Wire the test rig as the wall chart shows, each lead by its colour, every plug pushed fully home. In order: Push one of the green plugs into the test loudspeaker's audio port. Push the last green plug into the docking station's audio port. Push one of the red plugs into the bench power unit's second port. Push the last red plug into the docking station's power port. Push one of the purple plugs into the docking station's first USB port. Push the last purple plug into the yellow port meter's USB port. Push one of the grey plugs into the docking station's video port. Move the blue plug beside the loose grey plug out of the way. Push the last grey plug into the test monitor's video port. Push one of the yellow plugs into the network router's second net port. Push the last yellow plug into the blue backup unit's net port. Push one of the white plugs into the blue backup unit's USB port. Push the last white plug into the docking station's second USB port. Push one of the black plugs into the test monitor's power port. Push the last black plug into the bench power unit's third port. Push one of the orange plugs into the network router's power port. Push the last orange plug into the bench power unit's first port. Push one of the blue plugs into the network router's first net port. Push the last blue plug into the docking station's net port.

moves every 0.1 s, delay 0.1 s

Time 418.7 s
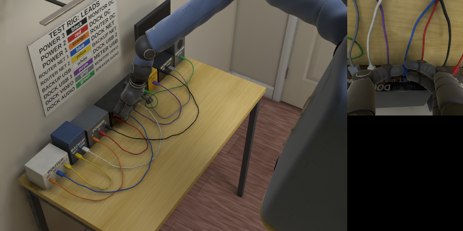C544 R457834598472596509446493416004t500485658i515508661m485514661e566683604

hold
R498499500t500506497i500494497m500495497
R497499501
R496498501504500503500t500505498m500495498
R496498501509500506500i500495497
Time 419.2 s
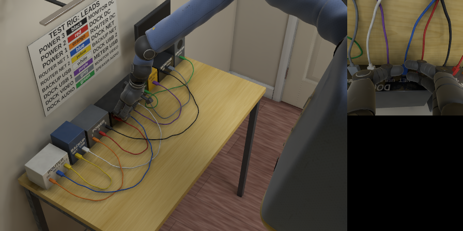C544 R457834599472596509446493416004t500485658i515508661m485514661e566683604

R496498501511500507500e501502500
R495497501512500508500m500496498e502506500
R493496501512499508500t500504498e510516502
R495497501511499509500
